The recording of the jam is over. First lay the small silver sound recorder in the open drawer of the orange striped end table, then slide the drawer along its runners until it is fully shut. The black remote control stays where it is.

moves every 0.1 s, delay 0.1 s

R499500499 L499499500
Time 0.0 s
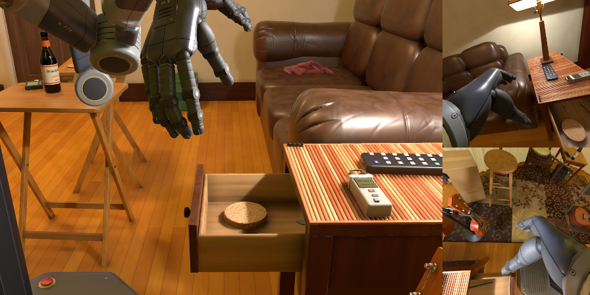C522 R497540385538592513464528411096t515488623i521606624m504606625r487607622l472604602e451532454 L502536516538588472408533479096t515512623i521394624m504394625r487393622l472396602e419565514

R499497494500500499500e504494501 L504501495499501500500
R498494486501500497500e510485503 L511503487498501501500
R497492480501500496500e515483499 L520506478497502501500
R497490475501500496500 L527508470495503502500
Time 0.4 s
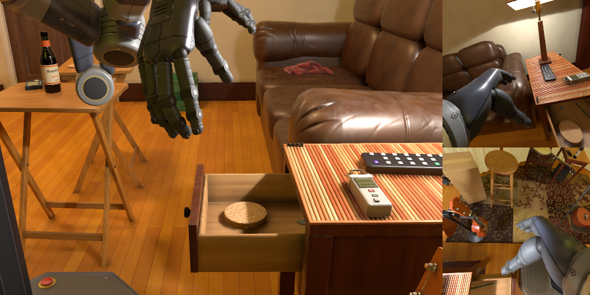C522 R497538381540590514465530411096t515488623i521606624m504606625r487607622l472604602e453528454 L506537512537588469407532480096t515512623i521394624m504394625r487393622l472396602e420565514

R497488471502500495500 L531509466494504502500
R497487469502500494500 L533509465495504502500
R496487467501500494500 L533509464494504502500
R496486466501500494500 L533509465494504502500
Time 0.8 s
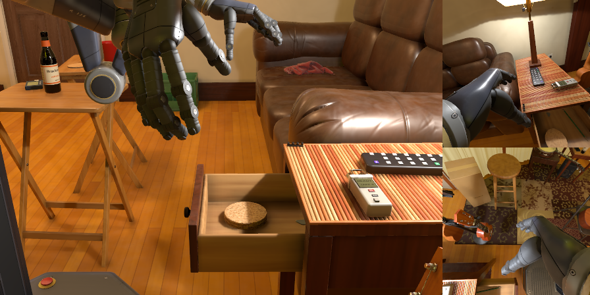C522 R497533368547587517467535412096t515488623i521606624m504606625r487607622l472604602e463522449 L520541496531586460405526483096t515512623i521394624m504394625r487393622l472396602e427564515

R496485464502500494500 L532510465494504502500
R496485463502500493500 L533510465494503502500
R496485463502500493500 L533510464494503501500
R496484463502500493500 L533510465494504501500
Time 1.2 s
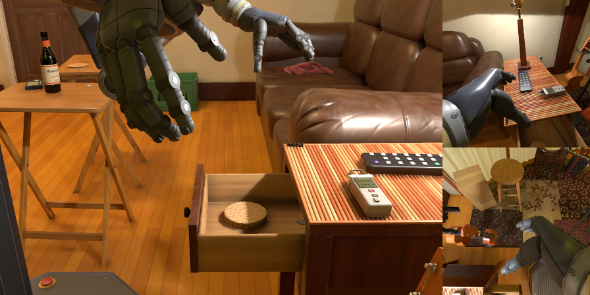C522 R496526352555581519471540413096t515488623i521606624m504606625r487607622l472604602e475513435 L535546480525583450403521487096t515512623i521394624m504394625r487393622l472396602e437561513

R496484464502500493500 L533509465494504502500
R496485465501500494500 L533509465494503502500
R496486466501500494500 L533510466494503502500
R497486468502500494500 L533510466493504502500
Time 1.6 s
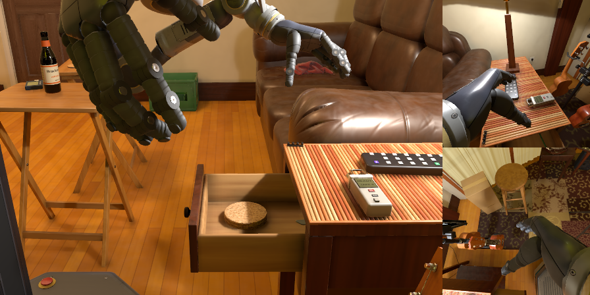C522 R495519336563575522476546414096t515488623i521606624m504606625r487607622l472604602e483502418 L550551464519579442402517491096t515512623i521394624m504394625r487393622l472396602e448556510

R497487470502500494500 L533509467493504501500
R497488473501500495500 L531508469494503501500
R497489476501500495500 L525507475496502501500
R497490480501500496500 L517504483497501501500
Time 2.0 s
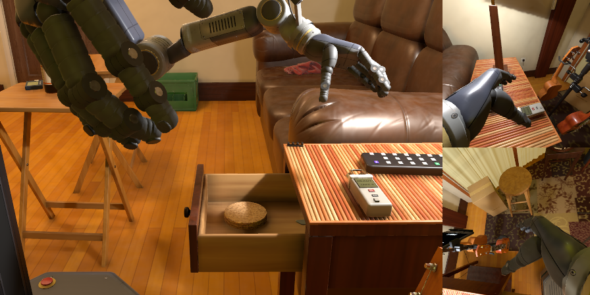C522 R494514322569569525480550416096t515488623i521606624m504606625r487607622l472604602e485494403 L564555449512574434401513496096t515512623i521394624m504394625r487393622l472396602e460547505

R497493487500501497500 L509502492
L503500498499500500500
hold
hold
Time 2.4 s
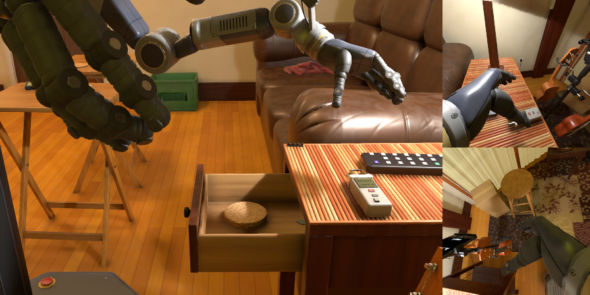C522 R494512317571566524482551416096t515488623i521606624m504606625r487607622l472604602e484491396 L568556445511573433401512497096t515512623i521394624m504394625r487393622l472396602e464542502

hold
hold
L498499501
R498498502 L498498502
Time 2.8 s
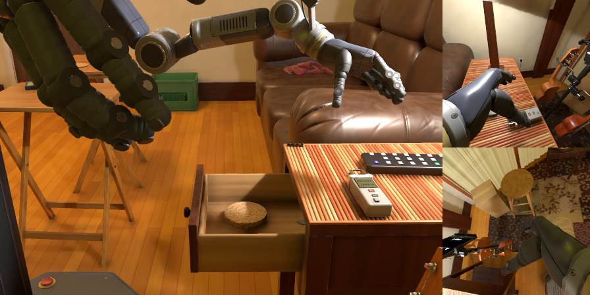C522 R494512317571566524481551416096t515488623i521606624m504606625r487607622l472604602e484491397 L568556445511573433401512497096t515512623i521394624m504394625r487393622l472396602e464542502

hold
hold
hold
R499500501 L498500501
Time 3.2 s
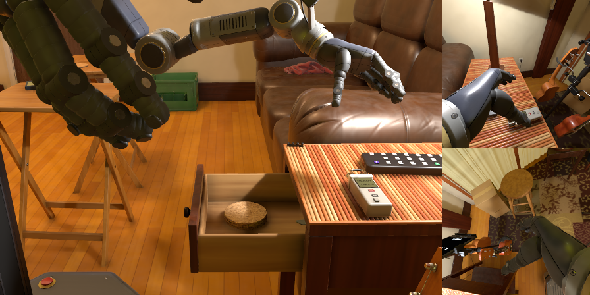C522 R493511318571566524481551416096t515488623i521606624m504606625r487607622l472604602e484491397 L568556445511573433401512496096t515512623i521394624m504394625r487393622l472396602e464543503

R499504501e500508499 L498504501e501504501
R499511501e500515499 L499511501e501511501
R499517501e500520499 L500518501e501517500
R499522501e500523500 L500522501e500520500
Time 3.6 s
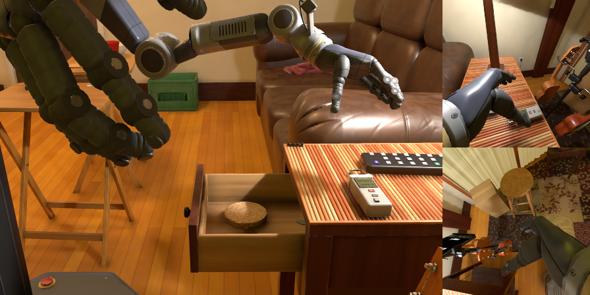C522 R493515318571566524481551416096t515488623i521606624m504606625r487607622l472604602e484494396 L568560445511573433401512497096t515512623i521394624m504394625r487393622l472396602e464545503

R499525501e500524501 L499525501e499521500
R499522501e500522501 L498522501e500520500
R499518501e500520500 L499518501e501519500
R498518501e500520500 L499518501e501519500
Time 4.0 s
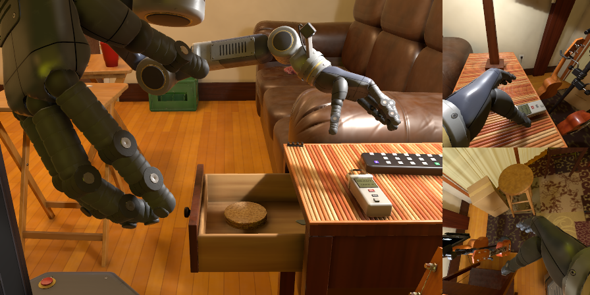C522 R493526318571566524481551416096t515488623i521606624m504606625r487607622l472604602e484505397 L568571445511573433401512497096t515512623i521394624m504394625r487393622l472396602e463555503

R499519501e500520500 L499519501e501519499
R499519501e500521500 L499519500e501519499
R499519501e500521500 L499519500e501519500
R499516501e500519500 L499516501e501519500
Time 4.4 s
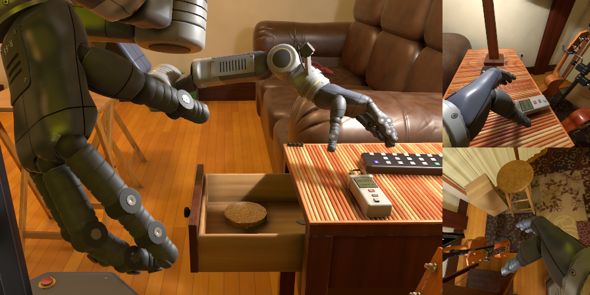C522 R493535318571566524481551416096t515488623i521606624m504606625r487607622l472604602e484514397 L568580445511573433401512497096t515512623i521394624m504394625r487393622l472396602e463564503

R499510501e500514499 L499509501e502515500
L499502501
hold
hold
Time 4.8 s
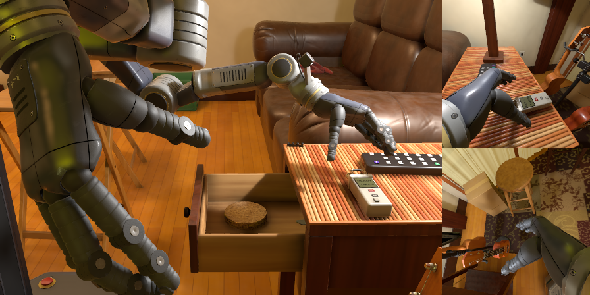C522 R493539318571566524481551416096t515488623i521606624m504606625r487607622l472604602e484520396 L568583445511573433401512496096t515512623i521394624m504394625r487393622l472396602e464570503

hold
hold
L500507494
L501513487499500499500
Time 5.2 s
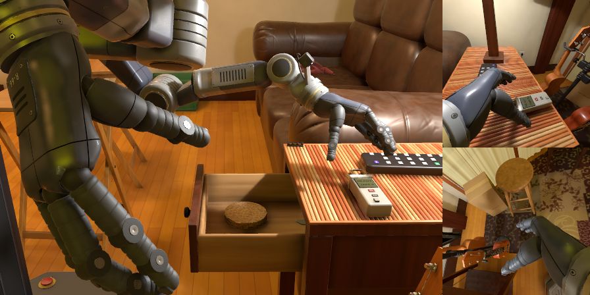C522 R493539318571566524481551416096t515488623i521606624m504606625r487607622l472604602e484519396 L568584445511573433401512496096t515512623i521394624m504394625r487393622l472396602e464570503

L501517482
L501519481
L501517485
L500513490
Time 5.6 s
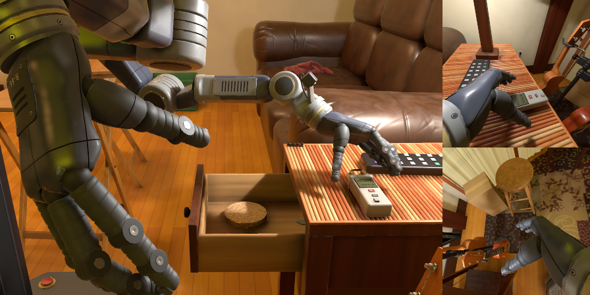C522 R493539318571566524481551416096t515488623i521606624m504606625r487607622l472604602e484519396 L569592437511573432401512497096t515512623i521394624m504394625r487393622l472396602e464569499

L500510495
L499509497
L499505498
hold
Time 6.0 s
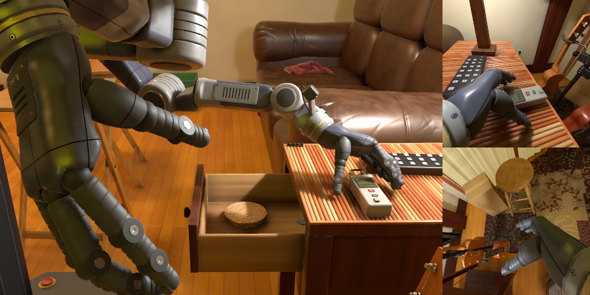C522 R493539318571566524481551416096t515488623i521606624m504606625r487607622l472604602e484519396 L569597434512572432401513497096t515512623i521394624m504394625r487393622l472396602e464569498

L499499501
hold
Lt501494501i500501500m500508500
Lt503484502i501505501m500518501
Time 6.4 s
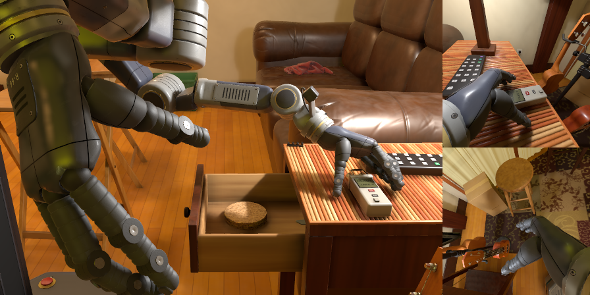C522 R493539318571566524481551416096t515488623i521606624m504606625r487607622l472604602e484519396 L569597434512572432401513496096t515512623i521394624m504394625r487393622l472396602e464568497

Lt504471503i501518504m499518501
Lt504470501i501518504m499516501
Lt503478499i500518502m500514500
Li499514500m501514499
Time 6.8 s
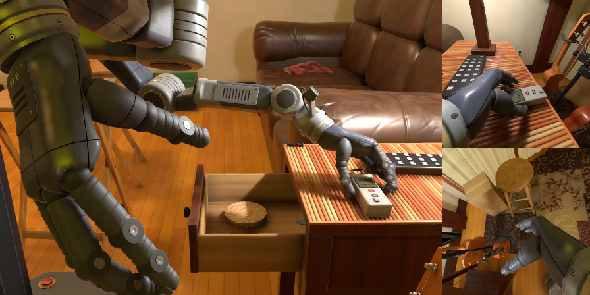C522 R493539318571566524481551416096t515488623i521606624m504606625r487607622l472604602e484519396 L569597434512572432401513496054t519482626i522412628m503415626r487393622l472396602e464569497

Lt501494499i499510500m501514499
Lt501495499i499510499m500513499
Lt500491498i500512498m500513498
Li500511498m500515497
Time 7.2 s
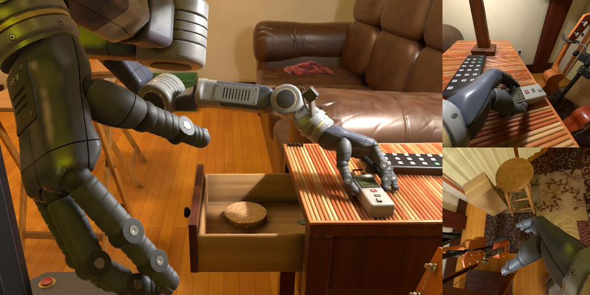C522 R493539318571566524481551416096t515488623i521606624m504606625r487607622l472604602e484519396 L569597434512572432401513496039t521480625i521424628m504426627r487393622l472396602e464569497

Li500512497m501516495
Li500513497m501516494
Li499514496m501516493
L499497501
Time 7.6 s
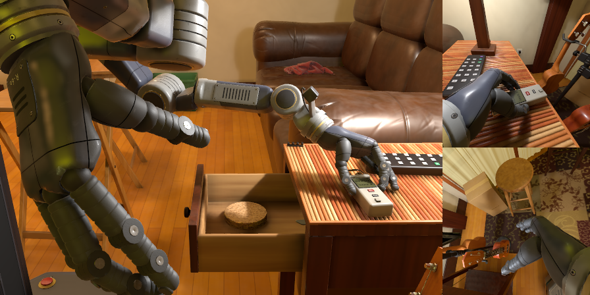C522 R493539318571566524481551416096t515488623i521606624m504606625r487607622l472604602e484519396 L569597434512572432401513496038t522485625i521430626m504433625r487393622l472396602e464569497

L498488501
L497479502500499500500
L490480504500495500500
L483486506500489501500
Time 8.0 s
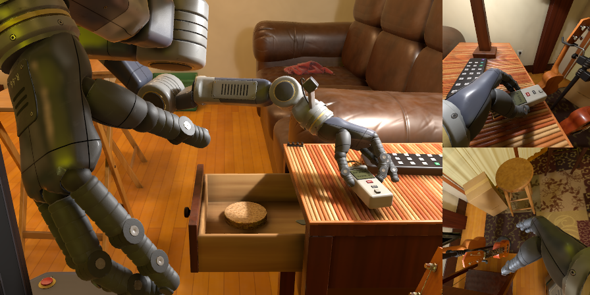C522 R493539318571566524481551416096t515488623i521606624m504606625r487607622l472604602e484519396 L568591435513573432401512495038t522487625i521433625m504436624r487393622l472396602e464569498

L478492507500485501500
L476496507500484500500
L475499507500483500500
L475499508500483500500
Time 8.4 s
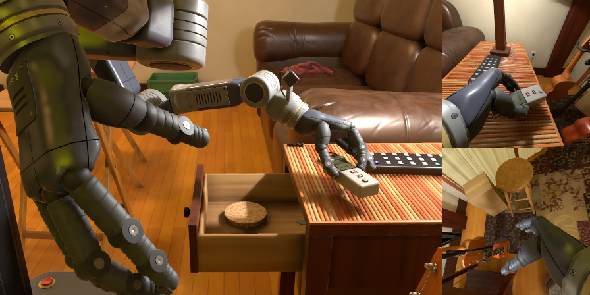C522 R493539318571566524481551416096t515488623i521606624m504606625r487607622l472604602e484519396 L559589438527573437405512472038t522487625i521433625m504436624r487393622l472396602e454578497

L475499508500483500500
L475499508500483501500
L475499507500483501500
L475500507501483500500
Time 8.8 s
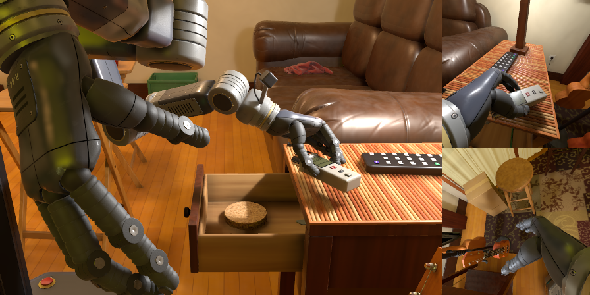C522 R493539318571566524481551416096t515488623i521606624m504606625r487607622l472604602e484519396 L549588442542573446415511448038t522487625i521433625m504436624r487393622l472396602e443584494

L475500507501483500500
L476499507500483501500
L476499507500483501500
L475499507501483500500
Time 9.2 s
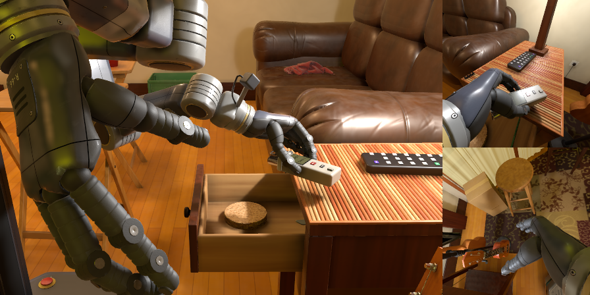C522 R493539318571566524481551416096t515488623i521606624m504606625r487607622l472604602e484519396 L539588446555573460432511427038t522487625i521433625m504436624r487393622l472396602e437586493

L475500506501483501500
L476500506500483501500
L476500506500483501500
L476500506501483501500
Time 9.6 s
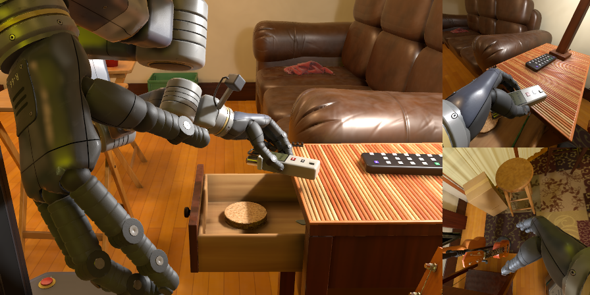C522 R493539318571566524481551416096t515488623i521606624m504606625r487607622l472604602e484519396 L529588449563574476454511412038t522487625i521433625m504436624r487393622l472396602e434586490

L476499506501483501500
L477499506501483501500
L480500506500485500500
L485500505500489500500
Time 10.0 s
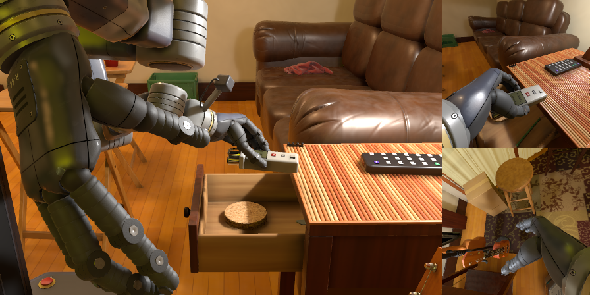C522 R493539318571566524481551416096t515488623i521606624m504606625r487607622l472604602e484519396 L519588453567574494478512403038t522487625i521433625m504436624r487393622l472396602e434585485

L491499503500494501500
hold
L499500500
hold
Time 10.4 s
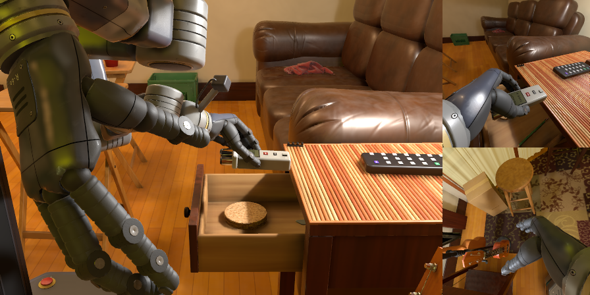C522 R493539318571566524481551416096t515488623i521606624m504606625r487607622l472604602e484519396 L516588454567574499486512402038t522487625i521433625m504436624r487393622l472396602e434584484

hold
hold
L498509502500501500500
L496521504500502499500
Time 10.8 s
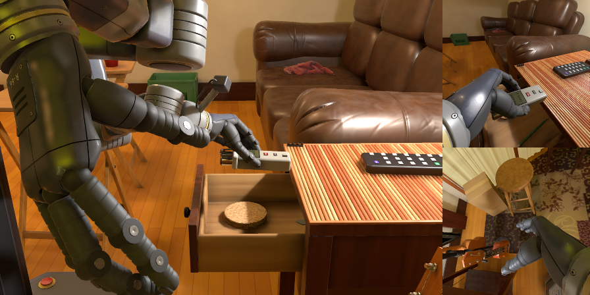C522 R493539318571566524481551416096t515488623i521606624m504606625r487607622l472604602e484519396 L516588454567574499485512402038t522487625i521433625m504436624r487393622l472396602e434584483

L494529504501503500500
L493532503
L496534502500501500500
L502535501
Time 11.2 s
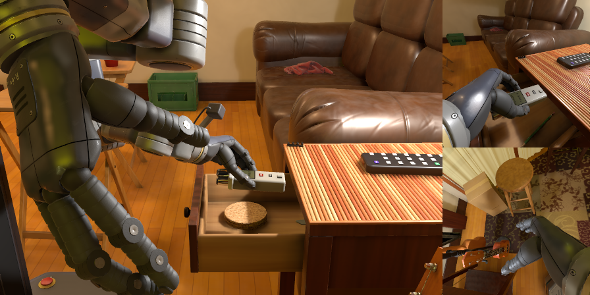C522 R493539318571566524481551416096t515488623i521606624m504606625r487607622l472604602e484519396 L514602455567575498482513402038t522487625i521433625m504436624r487393622l472396602e429587488

L511531501
L519526501
L525521500
L529518500
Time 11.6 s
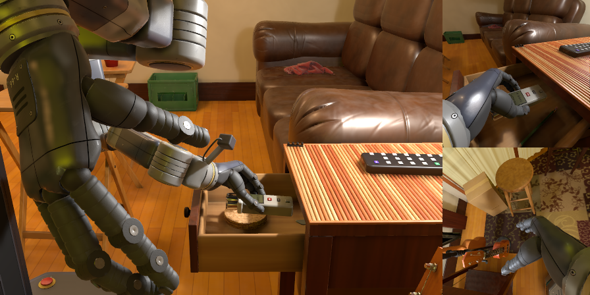C522 R493539318571566524481551416096t515488623i521606624m504606625r487607622l472604602e484519396 L520616455567575498482513402038t522487625i521433625m504436624r487393622l472396602e430587489

L530517501499500499500
L529517501499500498500
L527515501
L524512500500501499500
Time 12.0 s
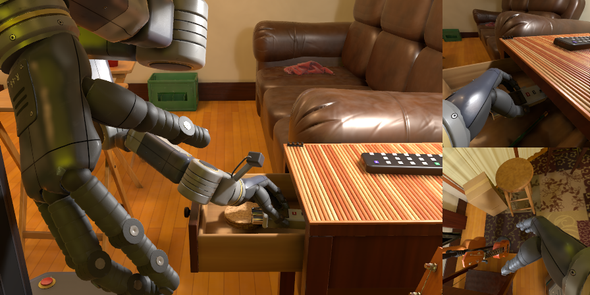C522 R493539318571566524481551416096t515488623i521606624m504606625r487607622l472604602e484519396 L534624455568574497482512402038t522487625i521433625m504436624r487393622l472396602e438583484

L520509500
L515508501499500499500
L509507501
L504507500
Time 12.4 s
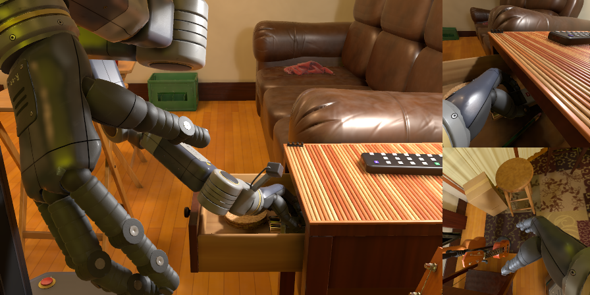C522 R493539318571566524481551416096t515488623i521606624m504606625r487607622l472604602e484519396 L543629455569573497482512402038t522487625i521433625m504436624r487393622l472396602e446576480

L501504500
hold
hold
Lt496508499i500492500m500492500
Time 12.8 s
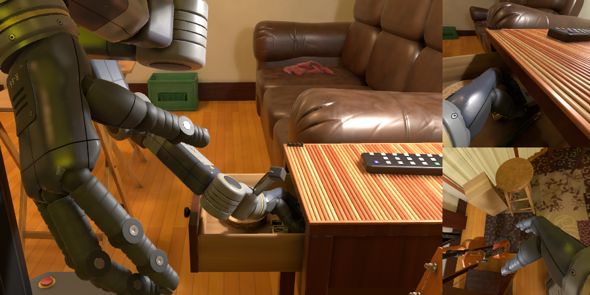C522 R493539318571566524481551416096t515488623i521606624m504606625r487607622l472604602e484519396 L543631455569573496482512402037t523487625i521433625m504436623r487393622l472396602e448574478

Lt495515498i499488500m500490499
L499499501t495516498i499488500m501491498
Lt497509499i500487500m501489500
Lt499496501i501492500m500488502
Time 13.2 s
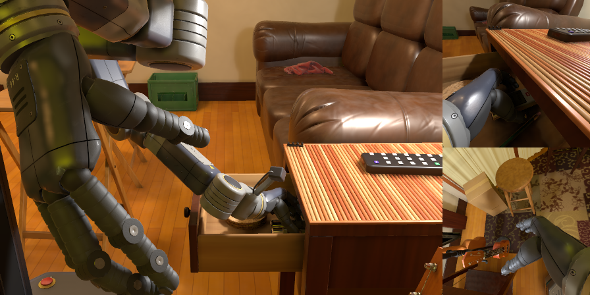C522 R493539318571566524481551416096t515488623i521606624m504606625r487607622l472604602e484519396 L543631455569573496482512402062t518501624i520422625m504427622r487393622l472396602e448575479

Lt500490501i501496500m499491503
Lt500490501i501500500
Lt500493500i500501500m500500501
Li500501500
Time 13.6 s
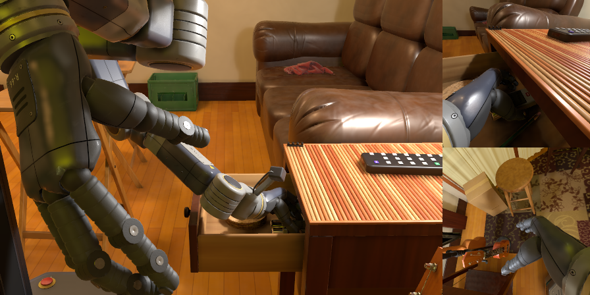C522 R493539318571566524481551416096t515488623i521606624m504606625r487607622l472604602e484519396 L543631455569573496482512402061t517493625i521416625m504416625r487393622l472396602e448575479

hold
hold
hold
L492491498
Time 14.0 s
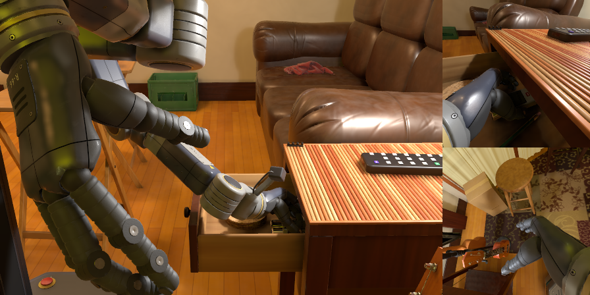C522 R493539318571566524481551416096t515488623i521606624m504606625r487607622l472604602e484519396 L543631455569573496482512402058t517490625i521417625m504417625r487393622l472396602e448575479

L483483496501500500500
L475478495501500501500
L472474495
L470469502502502500500
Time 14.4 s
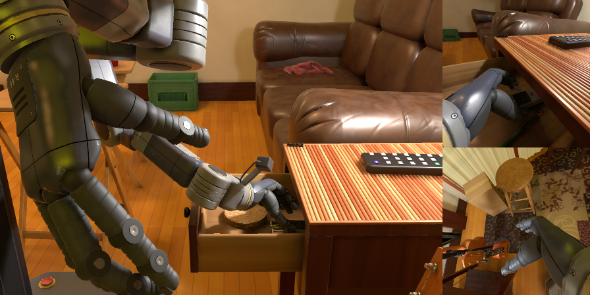C522 R493539318571566524481551416096t515488623i521606624m504606625r487607622l472604602e484519396 L535623453568573497482513402058t517490625i521417625m504417625r487393622l472396602e442579481

L469464510504504499500
L468461514505505498500
L468462515505506498500
L468470515506507497500
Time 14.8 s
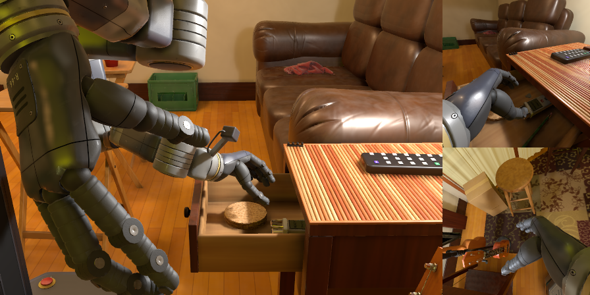C522 R493539318571566524481551416096t515488623i521606624m504606625r487607622l472604602e484519396 L521607457569573497476519405058t517490625i521417625m504417625r487393622l472396602e431587490

L467480514508509496500
L466489515510511496500
L466495516512513496500
L465499516512513495500
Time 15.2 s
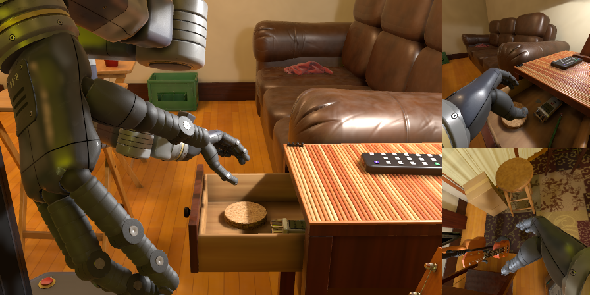C522 R493539318571566524481551416096t515488623i521606624m504606625r487607622l472604602e484519396 L506599463571570495463532413058t517490625i521417625m504417625r487393622l472396602e419592502

L464500516512513495500
L464500516512513495500
L464500516511513495500
L464501517511514496500
